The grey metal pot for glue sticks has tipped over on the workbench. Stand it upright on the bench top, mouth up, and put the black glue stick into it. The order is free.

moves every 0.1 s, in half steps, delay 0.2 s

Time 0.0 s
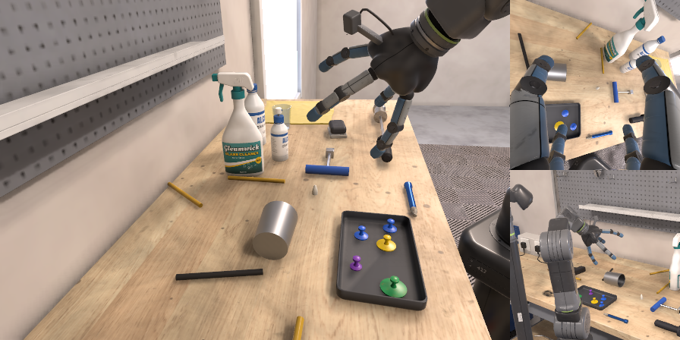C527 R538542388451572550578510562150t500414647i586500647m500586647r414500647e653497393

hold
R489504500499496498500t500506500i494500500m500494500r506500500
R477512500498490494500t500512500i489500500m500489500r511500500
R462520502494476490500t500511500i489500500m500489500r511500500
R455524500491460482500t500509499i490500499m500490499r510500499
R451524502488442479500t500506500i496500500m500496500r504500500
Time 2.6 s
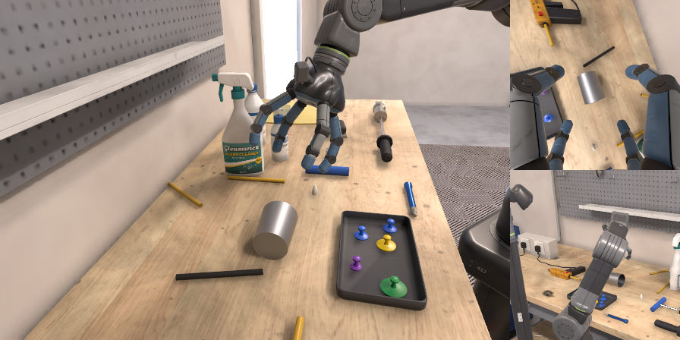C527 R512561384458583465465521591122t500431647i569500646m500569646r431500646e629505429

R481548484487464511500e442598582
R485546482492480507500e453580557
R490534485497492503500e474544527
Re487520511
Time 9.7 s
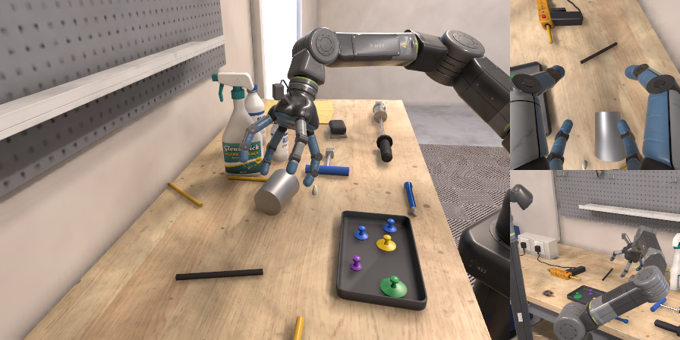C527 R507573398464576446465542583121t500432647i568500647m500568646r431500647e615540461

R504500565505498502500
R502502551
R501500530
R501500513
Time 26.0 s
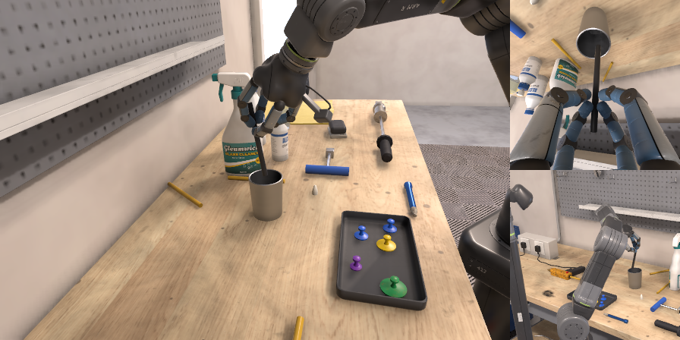C527 R499555408454580540411459479014t500481646i518500646m504512643r489496643e610507422

R500570500
R499564498e493506503
R500556500
R502546499
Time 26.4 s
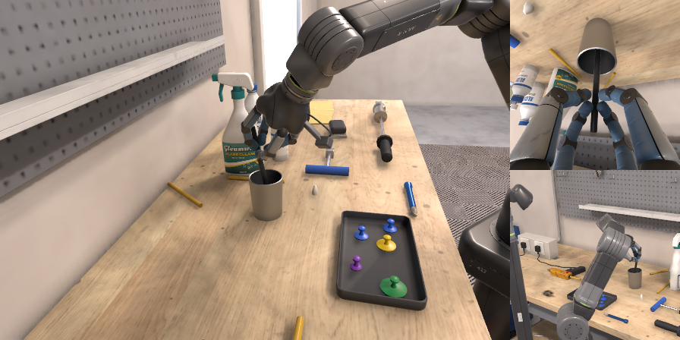C527 R499567408455580540411460478014t500481646i518500646m504512643r489496643e609509425

R500534500
R499518498
R500508500
hold
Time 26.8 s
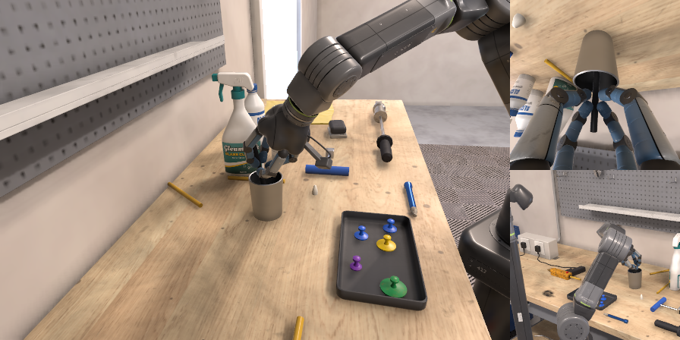C527 R499576408455580540411460478014t500481646i518500646m504512643r489496643e608510425

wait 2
Rm497496498r504503498
Rm499499499r501501499
Rm500501500r499500500
Rt500498500i502500500m500501500r499500500
Rt500497500i503500500m500502500r498500500
hold
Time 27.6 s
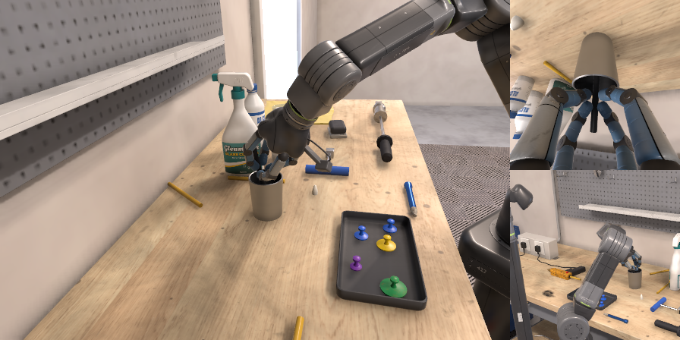C527 R500577408455580540411460478015t500481646i518500646m504512643r488496643e608510425

hold
Rm499501500r498501500
Rm498504502r495502502
Ri501500500m497506502r494503502
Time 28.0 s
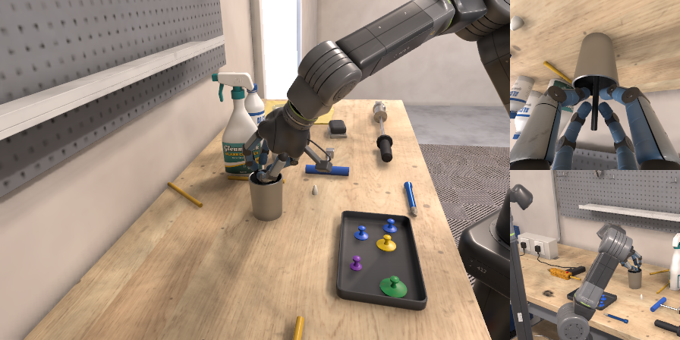C527 R500577408455580540411460478020t500478646i521500646m504514643r486495643e607510426

Rm497506502r494503502
Rm498504502r496502502
Rr497502501
hold
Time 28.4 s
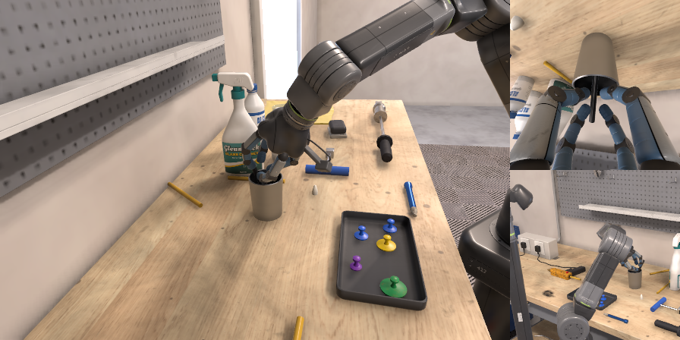C527 R500577408455580540411460478026t500478646i522500646m501520645r480499645e607510426

R501498497t500497500i503500500m500504500r496501500
R510490492t500491500i509500500m500509500r491500500
R519478482t500486500i514500500m500514500r486500500
R532460473t500487500i514500500m500514500r486500500
R540444465
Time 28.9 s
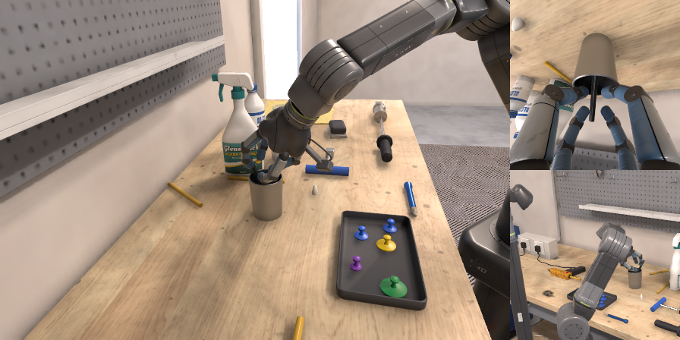C527 R500576407455580540411460478037t500473647i526500646m500526646r474500646e608510425

R547426461
R546418459
R543416462
R536424467
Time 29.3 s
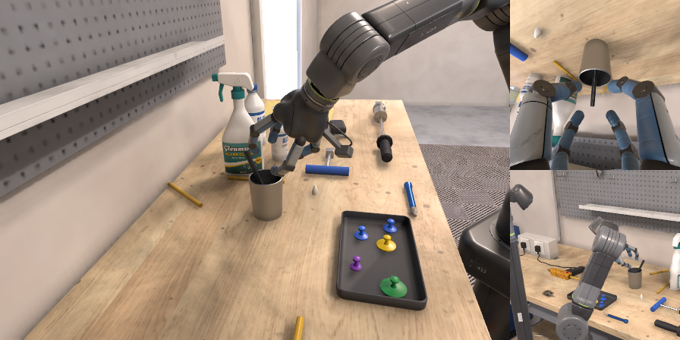C527 R508566401454580540411460477059t500462647i538500646m500538646r462500646e614506422

R530436473
R524450480
R515470488
hold
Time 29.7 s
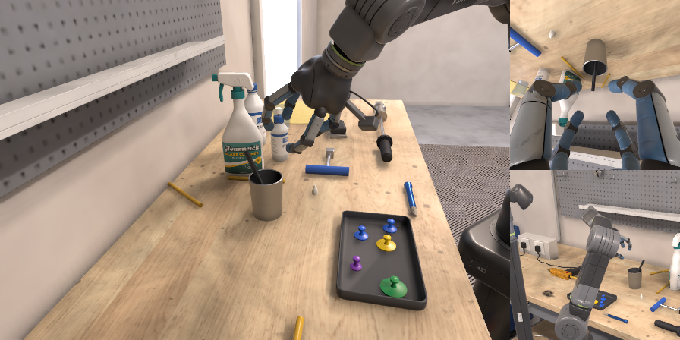C527 R514553395454580539411460478060t500462647i538500646m500538646r462500646e620503419

hold
hold
hold
hold
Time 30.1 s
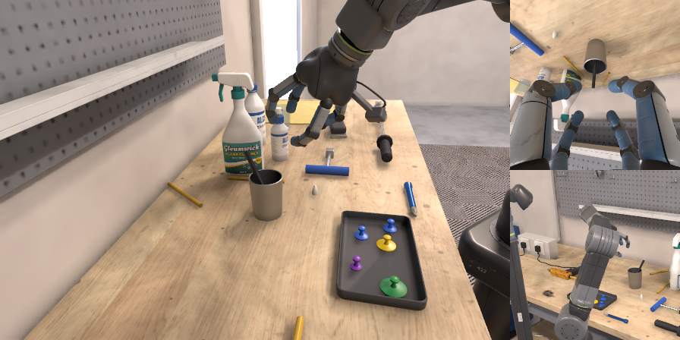C527 R516550394455580540411460478060t500462647i538500646m500538646r462500646e621502419

hold
hold
hold
hold
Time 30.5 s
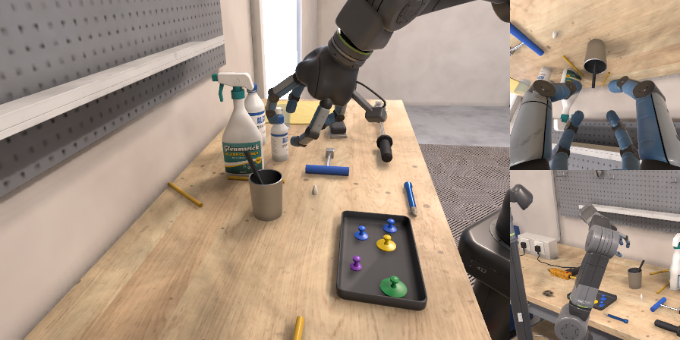C527 R515550394455580540411460478060t500462647i538500646m500538646r462500646e621502419

hold
hold
hold
hold
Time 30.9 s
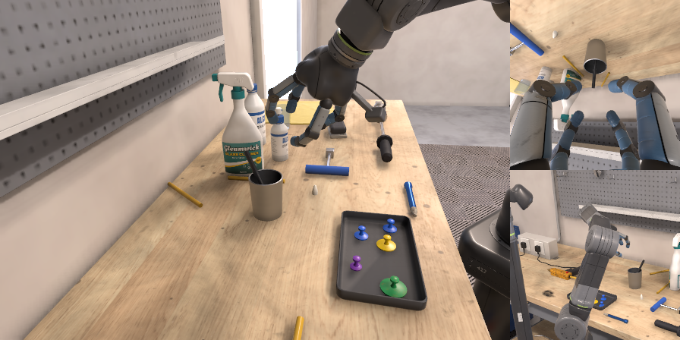C527 R515550394455580540411460478060t500462647i538500646m500538646r462500646e621502419

done
